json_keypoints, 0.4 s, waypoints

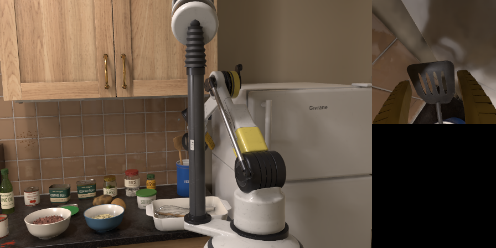R 651 574 231, 69 16 -71, 3 -98 -20, 87. Camera -989 -427 625, 82 55 -15, 56 -83 -2
{"arm": {"points": [568.5, 554.8, 315.4, 649.7, 626.8, 241.2, 652.6, 521.6, 220.0]}}

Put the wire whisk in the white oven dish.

{"arm": {"points": [567.9, 555.1, 315.9, 649.4, 613.0, 238.8, 651.6, 536.1, 223.3]}}
